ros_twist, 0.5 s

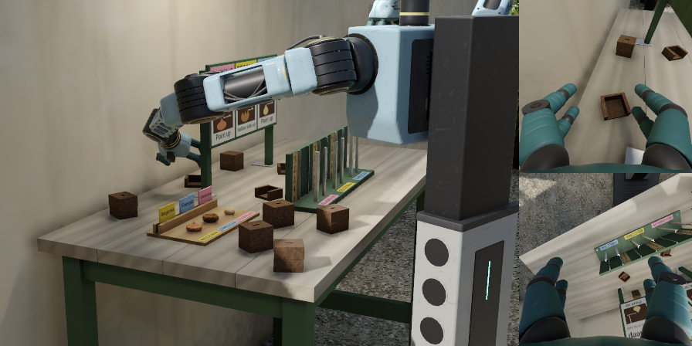R 370 -296 370, 0 0 -100, 0 100 0, 112, tips 19 -66 131, 19 66 131, -19 66 131, -19 -66 131. L 682 149 86, 51 -68 -53, -80 -60 0, 78, tips 19 47 131, 19 -47 131, -19 -47 131, -19 48 131. Base. Camera -871 1238 498, 73 -64 -24, -66 -75 0

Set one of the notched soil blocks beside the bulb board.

right_twist: {linear: {x: 0.000, y: 0.000, z: 0.000}, angular: {x: 0.00, y: 0.00, z: 0.00}}
right_gripper: {position: 0.112}
right_thumb: {thumb_x: 0.000, thumb_y: 0.000, thumb_z: 0.000}
right_index: {index_x: 0.000, index_y: 0.000, index_z: 0.000}
right_middle: {middle_x: 0.000, middle_y: 0.000, middle_z: 0.000}
right_ring: {ring_x: 0.000, ring_y: 0.000, ring_z: 0.000}
left_twist: {linear: {x: 0.001, y: -0.024, z: -0.013}, angular: {x: 0.00, y: 0.00, z: -0.05}}
left_gripper: {position: 0.078}
left_thumb: {thumb_x: 0.000, thumb_y: 0.000, thumb_z: 0.000}
left_index: {index_x: 0.000, index_y: 0.000, index_z: 0.000}
left_middle: {middle_x: 0.000, middle_y: 0.000, middle_z: 0.000}
left_ring: {ring_x: 0.000, ring_y: 0.000, ring_z: 0.000}
cmd_vel: {linear: {x: 0.000, y: 0.000}, angular: {z: 0.000}}
